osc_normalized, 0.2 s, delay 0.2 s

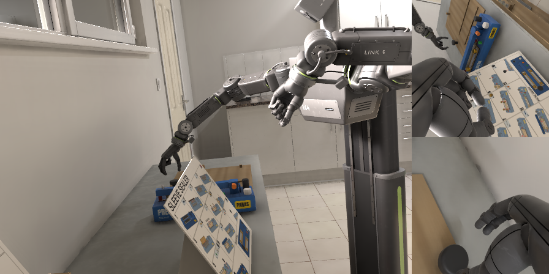R 488 -564 94, -1 1 -100, 100 -1 -1, 54, tips 13 6 105, 20 72 105, 5 73 105, -9 34 56, -18 33 50. L 471 268 368, 57 -2 -82, 34 92 21, 0, tips 15 -31 91, 16 -48 92, 6 -37 62, -8 -34 56, -18 -33 50. Base. Camera 1009 1031 535, -40 -90 -18, -90 42 -13

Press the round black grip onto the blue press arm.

[-0.001, 0.000, 0.002, 0.000, 0.000, 0.000, -0.35, 0.000, 0.000, 0.000, 0.000, 0.000, 0.000, 0.000, 0.000, 0.000, 0.000, 0.000, 0.000, 0.000, 0.000, 0.000, 0.000, 0.000, 0.000, 0.000, 0.000, 0.000, 1.00, 0.000, 0.000, 0.000, 0.000, 0.000, 0.000, 0.000, 0.000, 0.000, 0.000, 0.000, 0.000, 0.000, 0.000, 0.000, 0.000, 0.000, 0.000]
